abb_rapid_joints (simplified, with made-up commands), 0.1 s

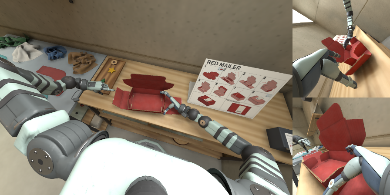R joints 39 41 99 91 0 -25 -69, 418 17 842, -32 89 -33, 87 41 27, 81, tips 12 -31 90, 17 109 90, 3 109 92, -10 110 89. L joints 130 65 -24 95 -54 -46 -107, 369 355 889, 26 -42 -87, -24 85 -48, 61, tips 13 11 103, 13 -89 104, 5 -37 62, -8 -34 55. Torso joints 748. Base. Head 17 62. Camera 114 21 1462, 45 14 -88, 30 -95 0
T_ROB_R: MoveAbsJ [39.0,41.2,99.1,91.3,-0.3,-24.9,-69.4], v10, fine, tool0;
T_ROB_R: g_MoveTo 80.6;
T_ROB_R: Set_thumb [11.5,-30.7,90.5];
T_ROB_R: Set_index [17.3,109.2,90.1];
T_ROB_R: Set_middle [3.5,109.4,92.1];
T_ROB_R: Set_ring [-10.4,109.9,88.6];
T_ROB_L: MoveAbsJ [129.8,64.6,-24.0,95.0,-53.8,-46.3,-107.3], v10, fine, tool0;
T_ROB_L: g_MoveTo 60.8;
T_ROB_L: Set_thumb [12.8,10.8,103.2];
T_ROB_L: Set_index [12.7,-88.7,103.9];
T_ROB_L: Set_middle [5.4,-36.5,62.3];
T_ROB_L: Set_ring [-8.4,-34.1,55.4];
Set_torso [748.1];
Set_base [0.0,0.0,0.0];
Set_head [17.5,61.8];

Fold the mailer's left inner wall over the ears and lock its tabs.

T_ROB_R: MoveAbsJ [39.1,40.5,99.0,89.9,0.2,-25.4,-68.6], v60, fine, tool0;
T_ROB_R: Set_thumb [11.4,-30.8,90.3];
T_ROB_R: Set_index [17.3,109.3,90.1];
T_ROB_R: Set_middle [3.5,109.3,92.1];
T_ROB_R: Set_ring [-15.2,108.6,90.1];
T_ROB_L: MoveAbsJ [126.3,61.4,-22.3,93.5,-51.0,-45.1,-108.3], v150, fine, tool0;
T_ROB_L: g_MoveTo 49.8;
T_ROB_L: Set_thumb [12.8,3.8,104.2];
T_ROB_L: Set_index [12.7,-76.7,104.9];
T_ROB_L: Set_middle [5.4,-37.1,62.0];
T_ROB_L: Set_ring [-8.4,-33.3,55.1];
Set_base [0.2,-0.1,0.0];
